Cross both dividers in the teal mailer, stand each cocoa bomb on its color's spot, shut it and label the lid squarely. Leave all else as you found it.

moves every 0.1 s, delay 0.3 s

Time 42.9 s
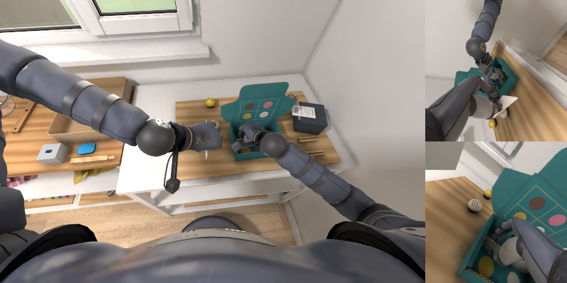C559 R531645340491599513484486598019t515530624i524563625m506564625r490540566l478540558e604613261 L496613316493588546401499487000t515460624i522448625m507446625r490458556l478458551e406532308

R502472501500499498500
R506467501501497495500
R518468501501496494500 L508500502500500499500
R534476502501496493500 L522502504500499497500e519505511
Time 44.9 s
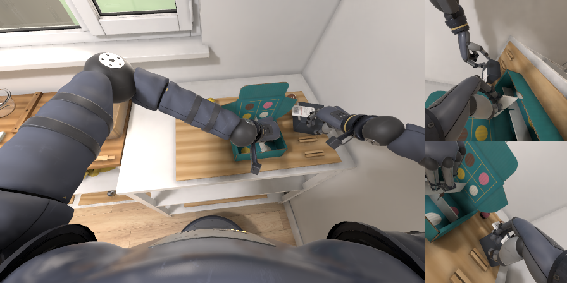C559 R595626342510597522463483591019t515530624i524563625m506564625r490540566l478539560e639555246 L546631334501589545403511480000t515460624i524449626m506446625r490458556l478458551e450555320

hold
L499500500
hold
hold
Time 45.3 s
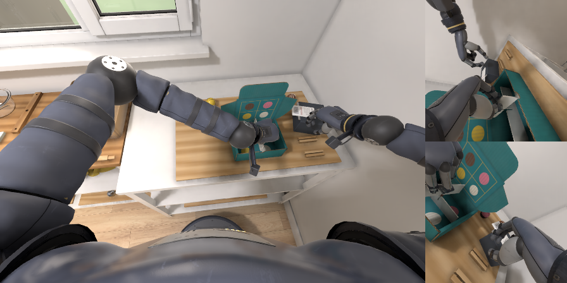C559 R595626342510597522463483591019t515530624i524563625m506564625r490540566l478539560e639555246 L546632334501589546403511481000t515460624i524449626m506446625r490458556l478458551e450556319

hold
hold
hold
hold
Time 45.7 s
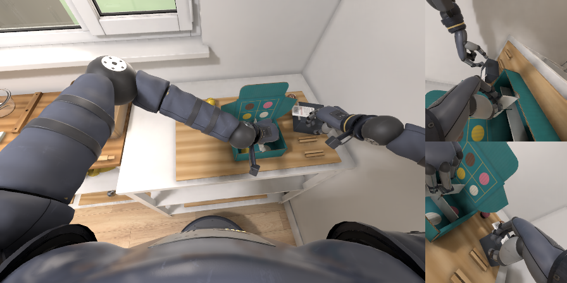C559 R595626342510597522463483591019t515530624i524563625m506564625r490540566l478539560e639555246 L546632334501589546403511481000t515460624i524449626m506446625r490458556l478458551e450556319

L500503500500499499500
L500507501
L499509501500499499500
L499510500
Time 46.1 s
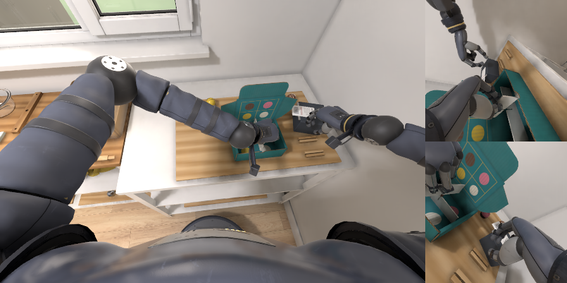C559 R595626342510597522463483591019t515530624i524563625m506564625r490540566l478539560e639555246 L546632334501589546403511481000t515460624i524449626m506446625r490458556l478458551e450556319

L499510500
L500510499
L500510500
L500510500e499514497
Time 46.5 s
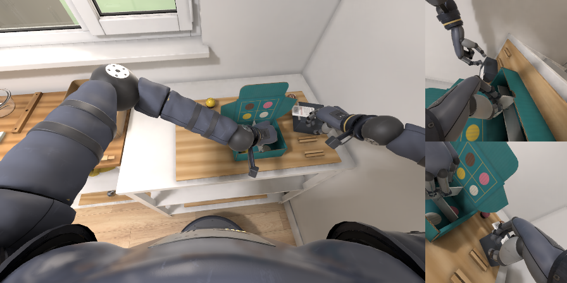C559 R595626342510597522463483591019t515530624i524563625m506564625r490540566l478539560e639555246 L546636335502589546403513479000t515460624i524449626m506446625r490458556l478458551e449560319

L500510499e497515497
L499510500e497515497
L499510501
R500499500 L500509500
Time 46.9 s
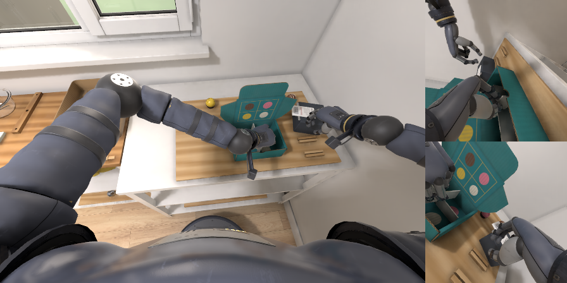C559 R595626342510597522463483591019t515530624i524563625m506564625r490540566l478539560e639556246 L546641334502589546403512479000t515460624i524449626m506446625r490458556l478458551e449565318

hold
L500502499
hold
hold
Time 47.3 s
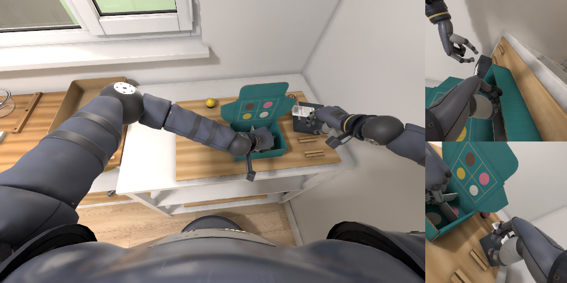C559 R595626342510597522463483591019t515530624i524563625m506564625r490540566l478539560e639555246 L546645334502589546403512479000t515460624i524449626m506446625r490458556l478458551e449570317

Lt503488496i498507497m499505497
Lt501496499i499503499m500502499
Lt500501500i500499500m500499500
Lt500502500i500498500m500498500
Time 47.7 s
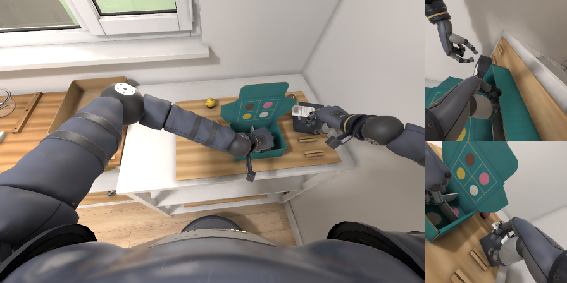C559 R595626342510597522463483591019t515530624i524563625m506564625r490540566l478539560e639555246 L546645334502589546403513479000t515460624i524449626m506446625r490458556l478458551e449570317

Lt500503500i500496500m500497500
Lt500504500i500495500m500496500
Lt500507500i500491500m500493500r500500503l500502504
Lt500505500r500501504l500501503
Lr500502507l501502506
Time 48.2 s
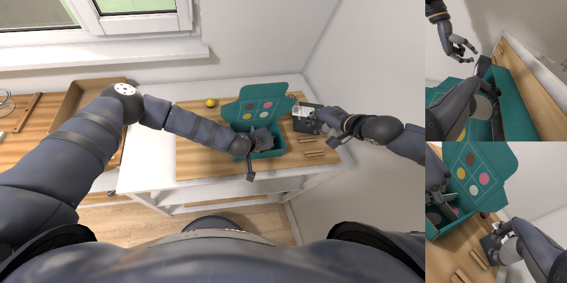C559 R595626342510597522463483591019t515530624i524563625m506564625r490540566l478539560e639555246 L546645334502589546403513479004t515464625i524445626m506443625r490458556l478458551e449570317

hold
Lr500500503l500500503
Lr500500502l500500502
Lr500500502
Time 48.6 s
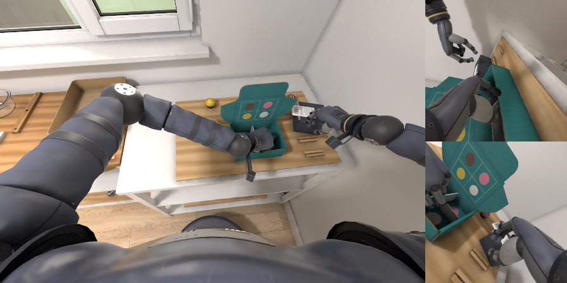C559 R595626342510597522463483591019t515530624i524563625m506564625r490540566l478539560e639555246 L546645334502589546403513479017t515469625i524437626m506437625r490459562l478461556e449570317

hold
L500498500r500500501l501500501
L500491500
L500483500l500500501
L500478500
L499477500
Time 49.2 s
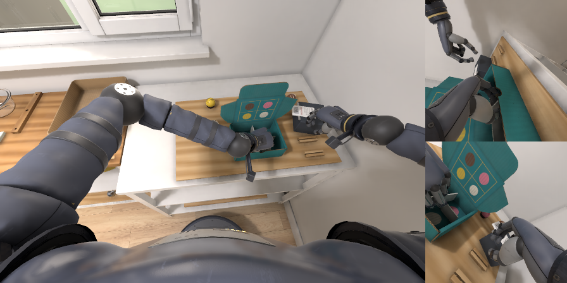C559 R595626342510597522463483591019t515530624i524563625m506564625r490540566l478539560e639555246 L546645334502589546403513479017t515469625i524437626m506437625r490459565l479461559e449570317

L497476499
L494475499e493477504
L489478499
L486483499
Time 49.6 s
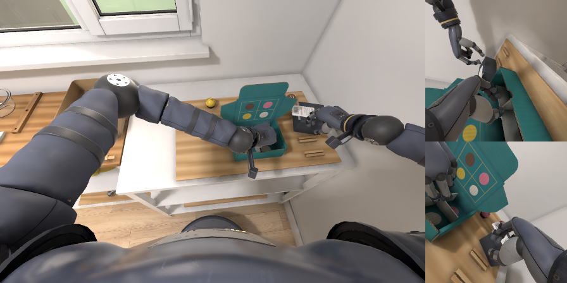C559 R595626342510597522463483591019t515530624i524563625m506564625r490540566l478539560e639555246 L546636334502589546403513479017t515469625i524437626m506437625r490459566l478461560e448564318

L491490499
hold
hold
hold
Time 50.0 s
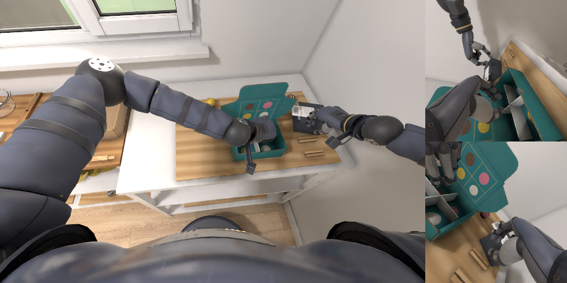C559 R595626342510597522463483591019t515530624i524563625m506564625r490540566l478539560e639555246 L542627334502589546403513479017t515469625i524437626m506437625r490459566l478461560e443557320

L500500500
hold
Lt500504501i500494502m500504497
Lt500517502i498480503m499515485
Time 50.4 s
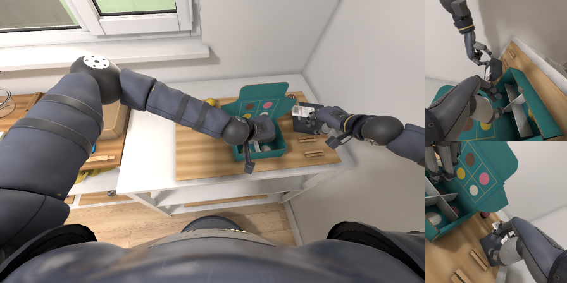C559 R595626342510597522463483591019t515530624i524563625m506564625r490540566l478539560e639555246 L541626334502589546403513479017t515469625i524437626m506437625r490459566l478461560e442556320

Lt500532501i497467501m499518468
Lt501534498i494467496m500513459
Lt501526496i495478495m501504471
Li494489496m501501486
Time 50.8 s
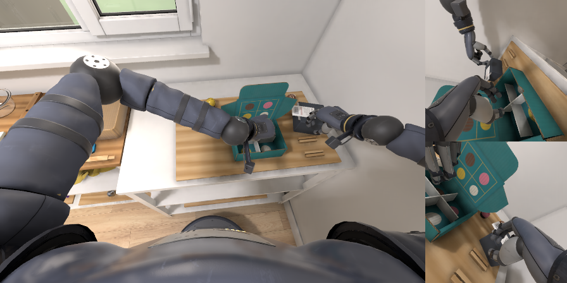C559 R595626342510597522463483591019t515530624i524563625m506564625r490540566l478539560e639555246 L541626334502589546403513479024t515475626i524429628m506443620r490459566l478461560e443556320

Lt500506498m500501494
Lm500500495
Li500497499
hold
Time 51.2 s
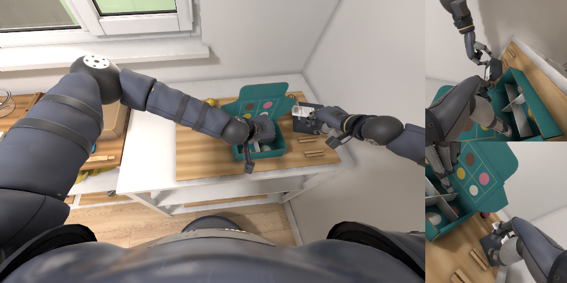C559 R595626342510597522463483591019t515530624i524563625m506564625r490540566l478539560e639555246 L541626334502589546403513479068t516510624i517398625m506456579r490459566l478461560e443556320

hold
hold
Rt500497500i500504501m500498499
Rt500487502i499516503m499489490
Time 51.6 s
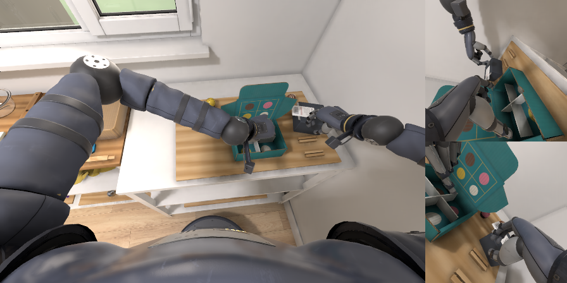C559 R595626342510597522463483591019t515530624i524563625m506564625r490540566l478539560e639555246 L541626334502589546403513479071t515512623i515395624m506456575r490459566l478461560e442556320

Rt500473502i496527503m499481473
Rt501469500i494533498m500481462
Rt501471496i495526495m501494466
Ri495514496m501499481
Rm500499492
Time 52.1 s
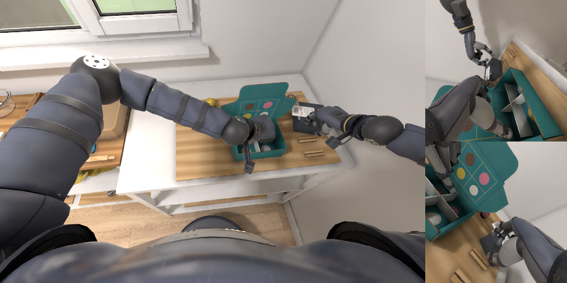C559 R595626342510597522463483591034t514517627i523580628m505551613r490540566l478539560e639555246 L541626334502589546403513479071t515512623i515395624m506456574r490459566l478461560e442556320

Rm500499494
hold
hold
hold
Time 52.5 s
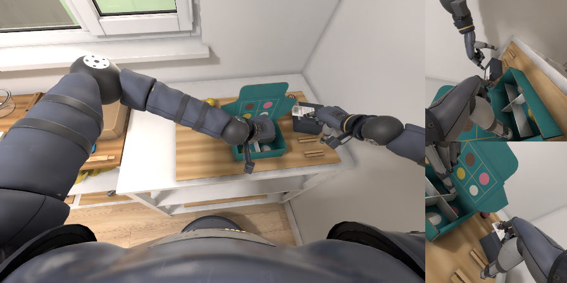C559 R595626342510597522463483591070t515489623i516605624m506543579r490540566l478539560e639555246 L541626334502589546403513479071t515512623i515395624m506456574r490459566l478461560e443556320

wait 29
R502497515501499498500t500506502i500493502 L489490499499497499500t500494502i500502501
R503495530501498495500t500517502i500484502 L478479498497494497500t500484502i500511502
R501495542500496493500t500517501i500484501 L468471499495492495500t500484501i500511501
R500495549499493492500i500489500 L462469500493491495500i500513500e458481495
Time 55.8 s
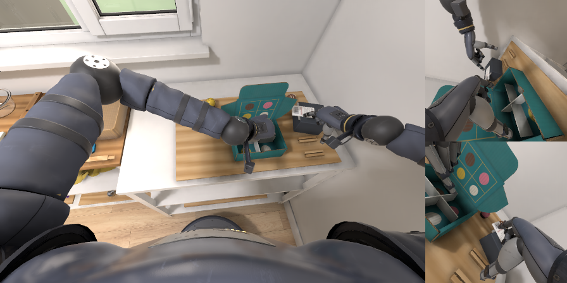C559 R595626342510597522463483591072t515488623i515606624m506543574r490540566l478539560e639555246 L541626334502589546403513479071t515512623i515395624m506456574r490459566l478461560e442556320

R499498552498489493500t499500500i500499500e489524524 L459468505493490495500t499496500e457477492
R500501551498486493500t500508500i500491500m500500499r500500499l501500499e477524546 L460469510492489495500t500494500i500507500m500500499l501500499e457478488
R501503548498484493500t500505500i500498500m500501500r501500500l501500500 L460473516491488495500t500497500m501500500l501500500e456481485
R499507543498483494500t500511500i500493500m500500499r500500499l500501499 L460478522491487495500t500494500i500506501m500500499l500500499e459483483
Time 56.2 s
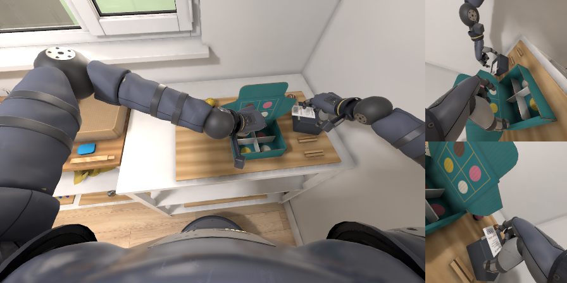C559 R596624359517596523456486589046t515505624i515588625m506543574r490540566l478539560e634575255 L529615333503592540407517468048t516496625i515408625m506456574r490459566l478461560e428550318

R502508539499483493500t500499500i500502500m500500501r500500501l500500501 L461484530490487495500t499500500i500501500m500500501l500500501e464486483
R502509535499483493500t500497500 L464493535489488495500t500501500e472488485
R502512530499483493500 L470509538488490496500e484496491
R503514528500483493500 L478523537487491497500
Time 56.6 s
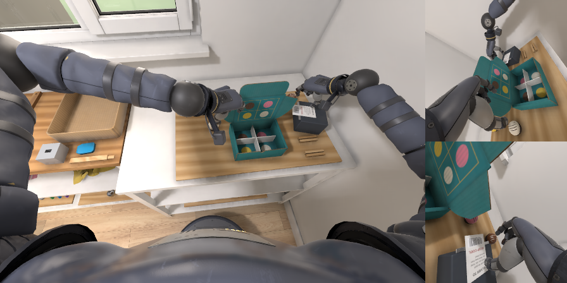C559 R596625379520595524436494577037t515511625i515583626m506544574r490540565l479539559e623583275 L511603339504596529416519450040t515491625i515415626m506456574r490459566l479461559e410541312

R504514527500483493500l500500499 L488535532486492497500
R503514525499483494500 L496544524486493497500m500500499l500500499
R502512520499486495500 L502548516487492496500
R502509514500490496500 L505548511488492496500e517528508
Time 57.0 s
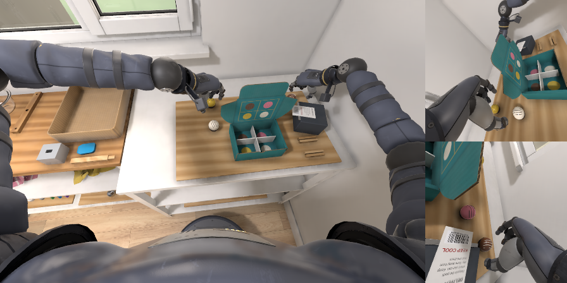C559 R597630394523593528418503558041t515509625i515585626m506543575r490540566l479539560e612584290 L498606354507599513426514434041t515492625i515415625m506456575r490459566l479461560e403540308

R502504507500495497500 L505540507490493496500e515523506
R501501502500498499500 L505529503493494497500e512517504
L503516501
L501505500
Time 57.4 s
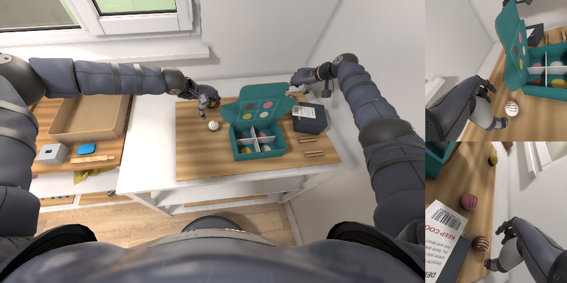C559 R597636402523592532409509540041t515508625i515585626m506543575r490540566l478539559e599580303 L498627361513599493435503424041t515492625i515415625m506456574r490459566l479461559e409551311

L500500500
hold
hold
hold
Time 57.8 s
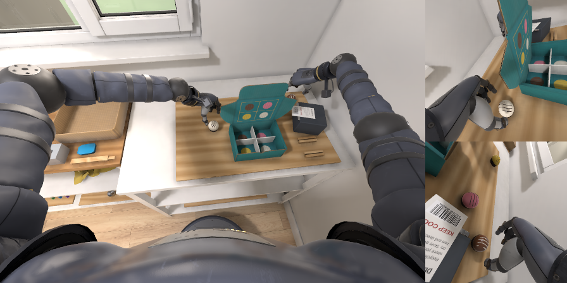C559 R597636403523592532408510538041t515508625i515585626m506543575r490540566l478539559e597579305 L500635362516598488439500421041t515492625i515415625m506456574r490459566l479461559e412556313

R500508500
R500515500
R500518500
R500517500
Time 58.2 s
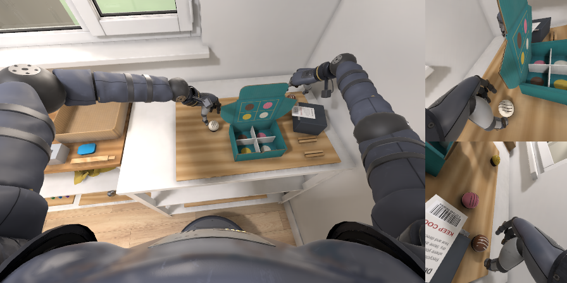C559 R597637403523592532408510538041t515508625i515585626m506543575r490540566l478539559e597579305 L500635362516598488439500421041t515492625i515415625m506456574r490459566l479461559e412556313

R499516500
R500514500
R500508500
hold
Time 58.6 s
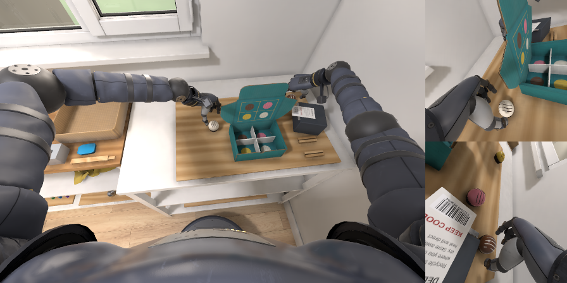C559 R597644403523592532408510538041t515508625i515585626m506543575r490540566l478539559e594580307 L500635362516598488439500421041t515492625i515415625m506456574r490459566l479461559e412556313

hold
Rt500503500i500497500
Rt500511500i500489500
Rt500511500i500489500
Rt500510500i500488500
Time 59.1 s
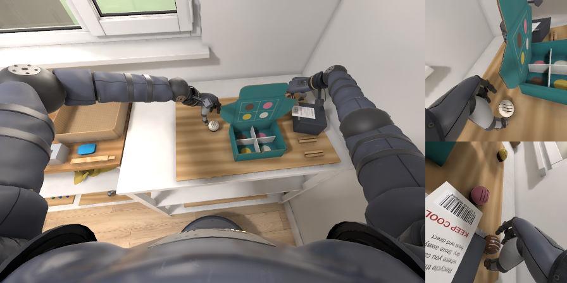C559 R597647403523592532408510538041t515508625i515585626m506543575r490540566l478539559e590579309 L500635362516598488439500421041t515492625i515415625m506456574r490459566l479461559e412556313

Rt500508500i500494500
Rt500499500i500498500
Rt500502499i500495499m500500498r500500498l500501499
Rt501502499m500500497r500500497l501501498
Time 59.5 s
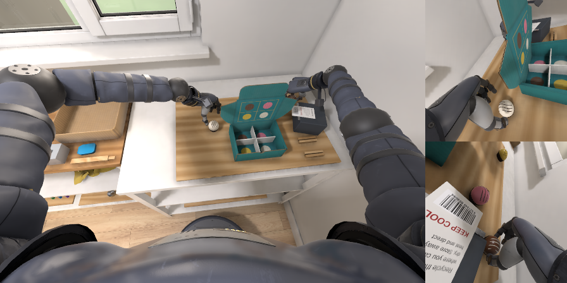C559 R597647403523592532408510538025t515519625i515574626m506543575r490540566l478539559e590579309 L500635362516598488439500421041t515492625i515415625m506456574r490459566l479461559e412556313

Rt501506499i500493499m500500497r500500497l501500497
Rt501507499m500500497r500500497l500500498
Rt500506499m500500497l500501498
Rr500501498
hold
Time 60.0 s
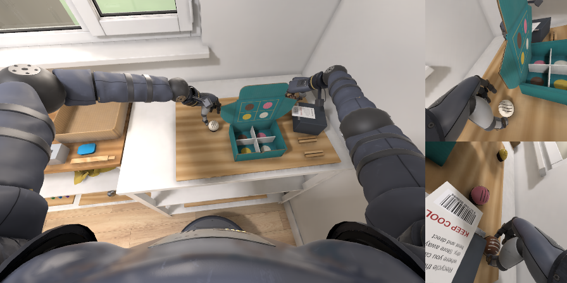C559 R597647403523592532408510538025t515518624i515572626m506543572r490540564l479540557e590579309 L500635362516598488439500421041t515492625i515415625m506456574r490459566l479461559e412556313

hold
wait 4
R500498500
R500487500
R500474499500499499500
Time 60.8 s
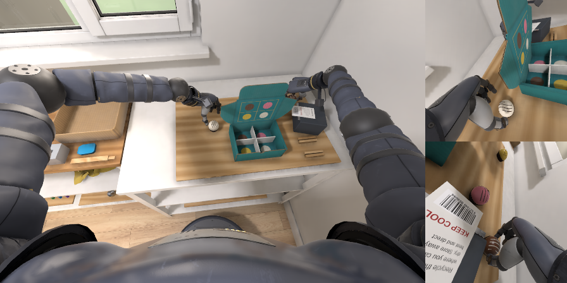C559 R597647403523592532408510538024t515518624i515572626m506543569r490541561l479541555e590579309 L500635362516598488439500421041t515492625i515415625m506456574r490459566l479461559e412556313

R501462494499494499500
R502457486498489499500
R503459474499485499500
R504468461499483499500
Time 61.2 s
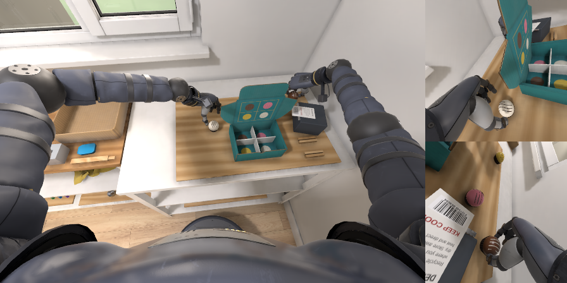C559 R597640403523592533407511536024t515518624i515572626m506543569r490541561l479541555e594580306 L500635362516598488439500421041t515492625i515415625m506456574r490459566l479461559e412556313

R503479451501482499500e542504461
R501487447502482499500
R497494444502483499500
R492497446502485500500
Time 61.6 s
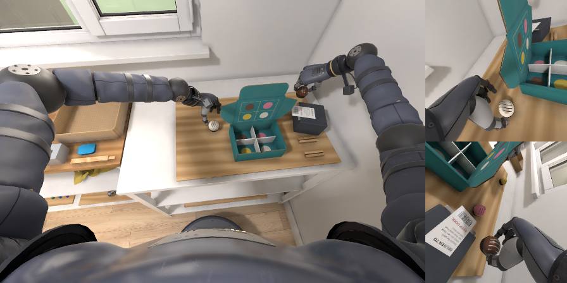C559 R598624391518591536402513515024t515518624i515572626m506543569r490541561l479541555e608579297 L500635362516598488439500421041t515492625i515415625m506456574r490459566l479461559e412556313

R486501447500487500500
R482502449499488499500
R475502453499489499500
R468502458498491500500
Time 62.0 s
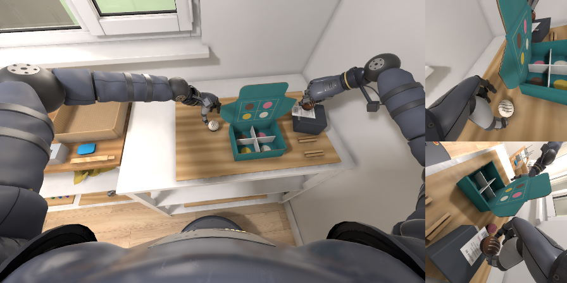C559 R596621368510590543401515492024t515518624i515572626m506543569r490541561l479541555e623580278 L500634362516598488439500421041t515492625i515415625m506456574r490459566l479461559e412556313

R459501467497492501500
R453500477497492501500e498502503
R449499488498492501500
R447497496498492501500
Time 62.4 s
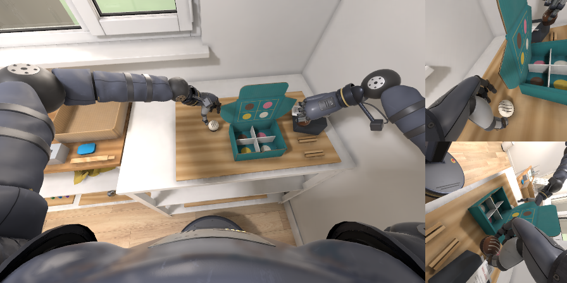C559 R584622348506590542404516477024t515518624i515572626m506543569r490541561l479541555e631576264 L500634362516598488439500421041t515492625i515415625m506456574r490459566l479461559e412556313

R446497503499492501500
R447497508499492501500t499505500i501494499m500500499
R448500511499491502500
R450503513500490502500
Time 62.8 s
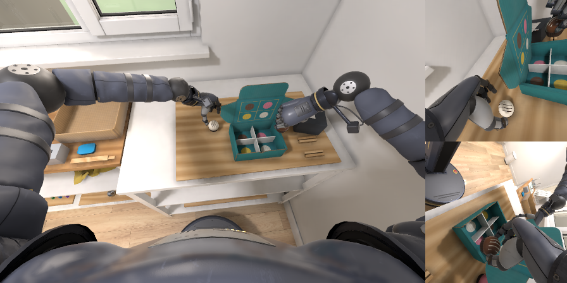C559 R562621343500592540407515466024t515518624i515572626m506543569r490541561l479541555e627580269 L500635362516598488439500421041t515492625i515415625m506456574r490459566l479461559e412556313

R456511512500488503500
R466519511500487503500
R481525506500491502500
R494524501501497501500
